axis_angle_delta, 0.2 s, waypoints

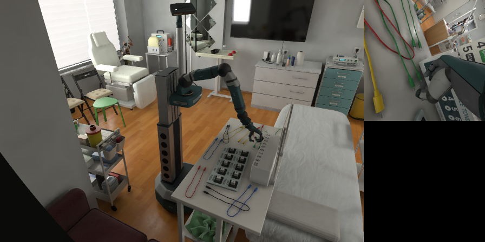R 658 -78 893, 7 -29 -95, 97 25 -1, 9, tips 17 30 106, 18 64 107, 6 43 75. Base. Camera 770 -1611 1915, -37 79 -49, 91 41 -3

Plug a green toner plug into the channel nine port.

position: 0.0 0.1 -1.2; rotation: 0.26 -0.80 -0.54 0.2; gripper: 0.9; thumb: 0.0 0.0 -0.1; middle: 0.0 0.0 0.0
